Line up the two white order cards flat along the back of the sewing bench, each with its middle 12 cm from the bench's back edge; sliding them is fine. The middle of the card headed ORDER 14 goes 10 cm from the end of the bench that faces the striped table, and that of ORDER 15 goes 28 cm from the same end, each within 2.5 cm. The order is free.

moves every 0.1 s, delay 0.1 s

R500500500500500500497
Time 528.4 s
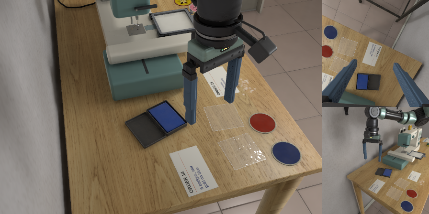C547 R523607348504599491418498443080e540555426

R499501500500504500500
R499503501499510500496
R499505502498515500500
R498505502498517501497
R498505502498518501500
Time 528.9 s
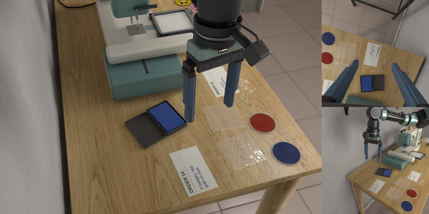C547 R522608348502599488409497458070e542557427

R498505502498518500496e508508504
R498506502499518500500e508507503
R497506502499518501496e510508502
R498505502498518501500e511508502
R498505503498518500497
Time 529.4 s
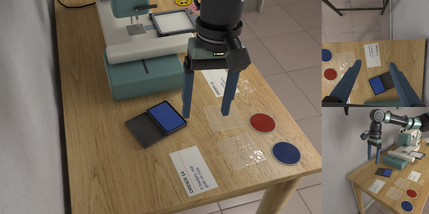C547 R521612350495599485400495496062e549563429

R498506503498518500500
R498506502498518501496e518513497
R498505502498518501500e524516492
R498505502499518500496e527516489
R498505502499517500500e531516484
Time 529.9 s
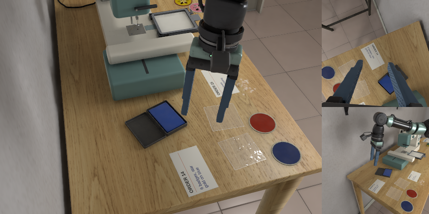C547 R520614351490598484405495531051e560571426

R498505503498517501497e536516480
R498505503498515501500e533512482
R499504502499512500500e524507485
R499503502500509500500e518504487
R498502502500508501500e516503488
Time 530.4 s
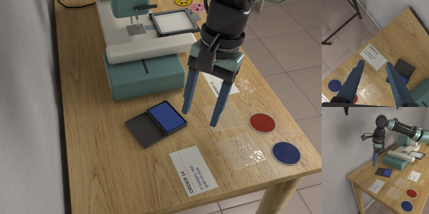C547 R519617352486598485415496553048e573576418

R499502501499508501496e515502489
R499502501499507500500e514502490
R498502501499507500500e512501490
R499502501500506501500e512500491
R499502501500506501500e512500491
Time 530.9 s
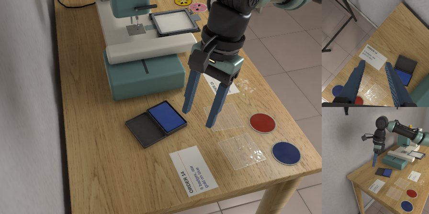C547 R518618353483598486423496564044e581577412

R499501501499506500500e512500490
R499501501499507500496e512499488
R499502502499508500500e514498486
R499503502499509500500e516497484
R500503502500509500500e516497484
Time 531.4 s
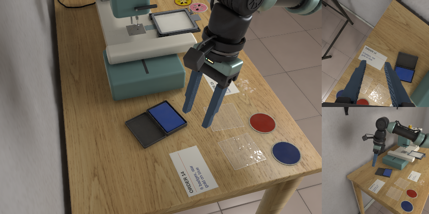C547 R517619354480597487434497575040e590576404

R500504502500510500490e517495482
R498504503499514501500e522491474
R498505504498517501500e526485467
R499506504498518500500e525480463
R499506505499518500500e521476461
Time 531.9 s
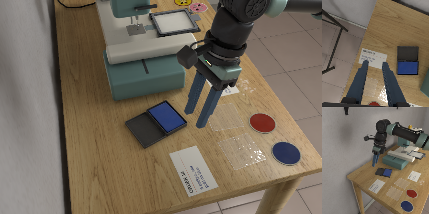C547 R517621355477597489454499589030e599572392

R499505505499517500500e517473462
R499504503499513500500e511475469
R499503502500507501500e505485483
R500501501
hold
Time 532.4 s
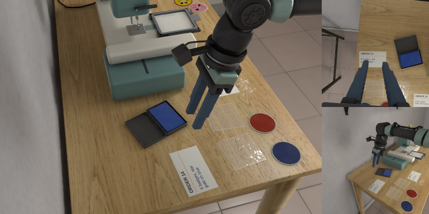C547 R517624357475597493475500597030e607560375

hold
hold
R499504500e498505500
R500510500e498511500
R500516500e499517500
R500521499e499520500
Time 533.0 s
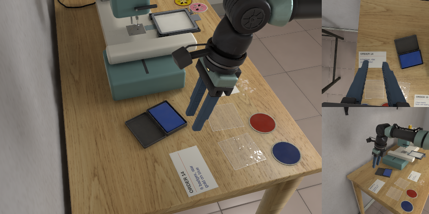C547 R517627357475597493475500597030e607564376

R500526500e499522501
R500525500e499521501
R500521500e499520500
R500519500e499520500
R500520500e499520500
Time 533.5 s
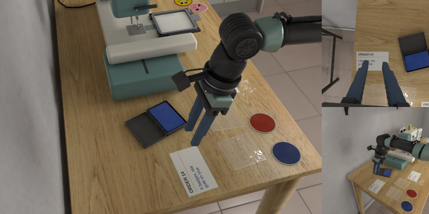C547 R517640357475596493475500597030e607576376

R500519500e500519499
R500519500e500519499
R500519500e499520500
R500520500e499520500
R500519500e499520500
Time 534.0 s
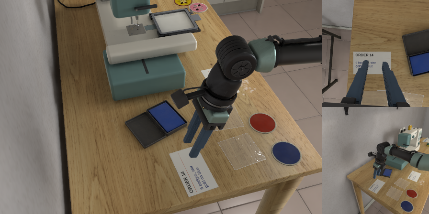C547 R517650357475596493475500597030e607585376

R500519500e500520500
R500520500e500520500
R500519500e500520499
R500516500e500520498
R500510500e500515499
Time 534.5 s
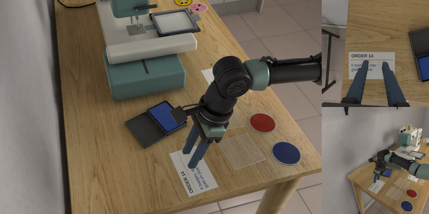C547 R517662357475596493475500597030e607598375

R500504500e500506500
Re499501500
hold
hold
hold
R501503499
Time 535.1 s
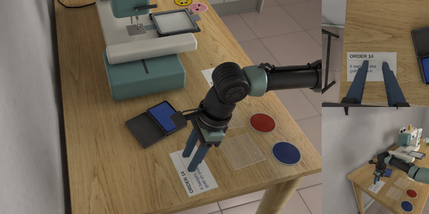C547 R517663357475596493475500597030e607600375

R502506497
R502510495500499499500e499497497
R501513495e498495495
R500512497e499496495
R501508499e500497496
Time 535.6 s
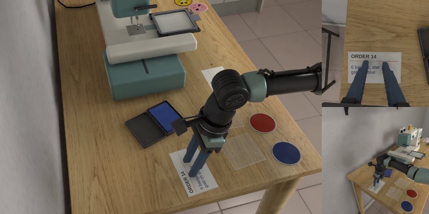C547 R517667355475597493474500597030e606599374

Re501498497
hold
hold
hold
R497503500500500500500e497498498
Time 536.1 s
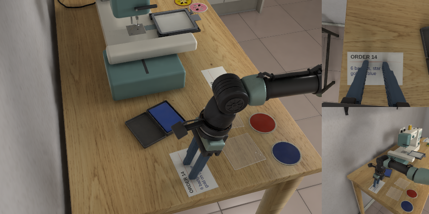C547 R517669355475597493474500597030e607598373

R494503499e495494494
R490503499500501501500e491491490
R486503499e489489488
R484503499500501501500e486488487
R484503498e486488488
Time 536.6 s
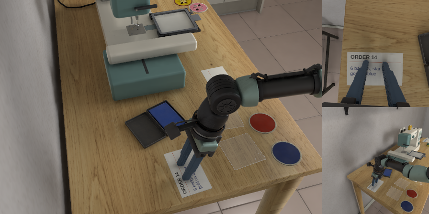C547 R512669354474596493475500597030e602592367

R484503498500501501500e486488489
R485503498500501502500e486487490
R485503498500501502500e485488491
R484503499e487494496
R484503499500501501500e486499499
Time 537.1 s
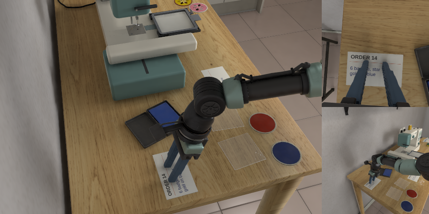C547 R504669353472596493476500597030e593586362

R484503499500501502500
R485503498500501502500
R485503498
R484503498500501501500
R484503499500501502500
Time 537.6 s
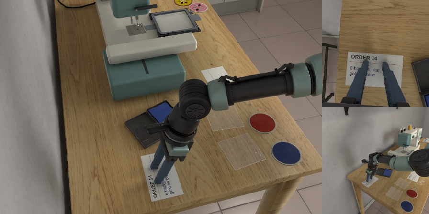C547 R496669352470595493478500597030e588586362

R485503499500501502500
R485503498
R484503498500501501500
R484504499500501502500
R485504498500501502500
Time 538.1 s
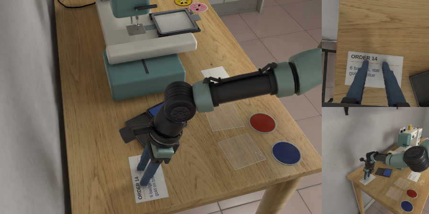C547 R488669351467594493479500598030e580585363

R485504499500501501500
R484504499500501501500
R484504498500501502500
R485504498
R486504499500501501500e484494502
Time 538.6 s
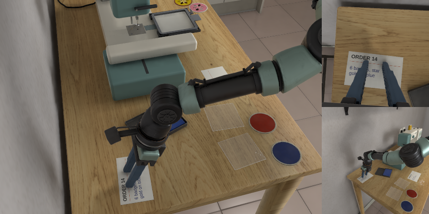C547 R480668350465593493481500598030e573584365

R488504499e485491500
R492504499500501501500e490493500
R495504499
hold
hold
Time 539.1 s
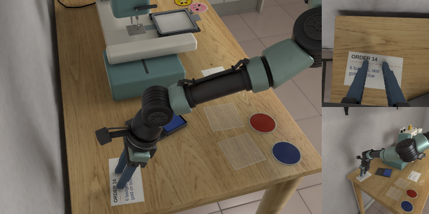C547 R475668349463593493482500598030e567581365

hold
R500498500
R501491501
R502478503
R507469507500499500506
R516475515502492499500
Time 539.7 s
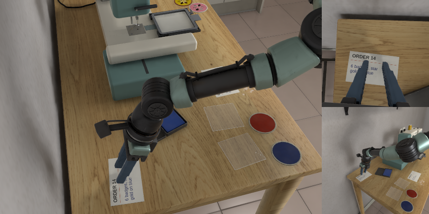C547 R477660351464593493482500598035e571578362

R524486523503485498507
R528494527504483497500e522502495
R530498528504483497506
R530500528504482497500
R530500529504482498506
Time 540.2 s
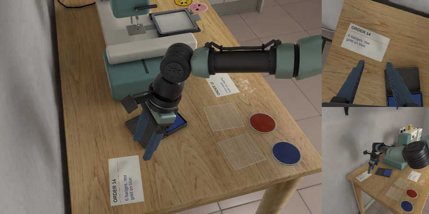C547 R492656365470595489452495588048e584580360

R530500530504483498500
R530500529505483497506
R530501529505482497500
R530500529504482497506
R530500529504483497500
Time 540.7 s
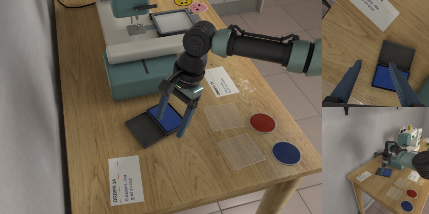C547 R507656380477597488428492569066e592586362

R531500529504483497506
R531500529504482497500
R530500529504482497508
R529501531504483497500
R528502532504483497500
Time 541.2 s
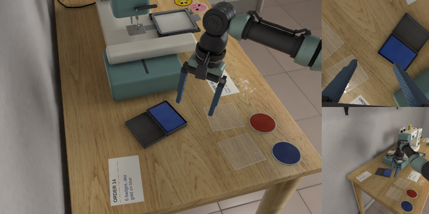C547 R526656398487599489408492537080e601595369

R525502533504482497500
R523503535504482497500e506517519
R521505536504483497500e504518521
R519505537504483497500e499513515
R518505538504483497500e492506507
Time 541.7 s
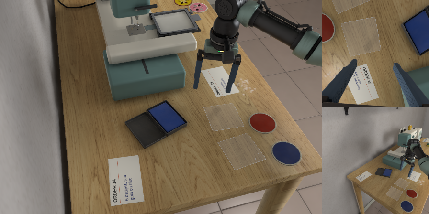C547 R538657415494600493400494507080e604602377

R517507538504483497500e487503502
R515512535504483497500e487503501
R513515530504485498500e488502501
R509514520503489499500e492500499
R505511510502493499500e495499499
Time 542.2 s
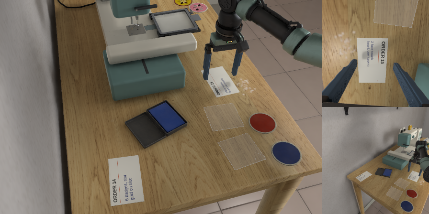C547 R546663434499600499403499477080e598604379

R502506504
R500502501
R500501500500499500500
R500500499
hold
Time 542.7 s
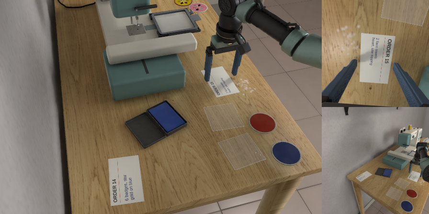C547 R547666436500600500404500472080e597604379

hold
hold
R499503500
R499507499500501500500
R500509499
R500508500
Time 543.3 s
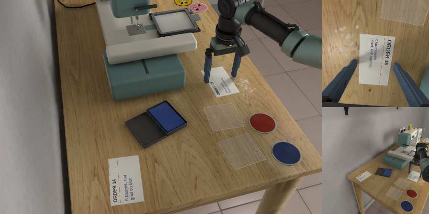C547 R547668435500600500404500473080e597604379

R500507500
R500506500
hold
hold
R500504500500500500487
hold
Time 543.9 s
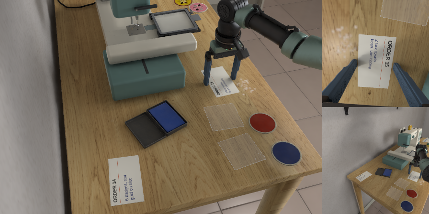C547 R547669435500600500404500473080e597604379

hold
hold
R500503500
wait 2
R500502500
R500499500
R501496500
R500490500
R500484500
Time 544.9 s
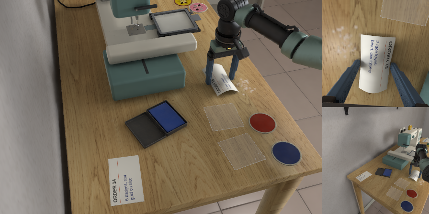C547 R547668435500600500404500473067e597604379

R500483500e494496495
R500487500e491494493
R500493500e494496495
hold
hold
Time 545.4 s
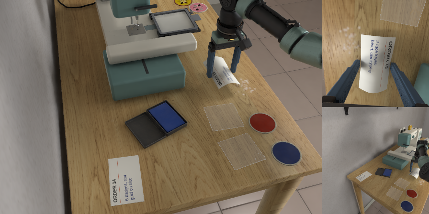C547 R547662435500600500404500473067e594602376

hold
R499499496
R497497489500500501500
R495495479499500503500
R491493470499499505500
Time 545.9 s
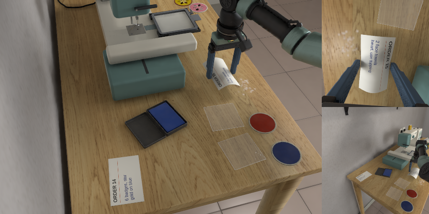C547 R546660430498600499404498473067e596599373

R485492462499499506500
R479491459498500506500
R471491461498500506500e506488490
R464493466498500506500e498494495
R458495473498501507500e488498498
